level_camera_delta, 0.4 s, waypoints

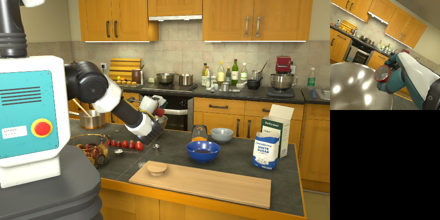R -55 402 1536, 4 76 64, 31 -62 72, 45, tips 15 15 124, 21 74 126, 4 76 125, -13 74 122, -28 70 109. Base. Camera 557, 0 25 97, 100 1 0

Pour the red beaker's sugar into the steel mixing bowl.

R486521500501499460485t500523495i500488498m501492498r500497499l500500500 B500500500
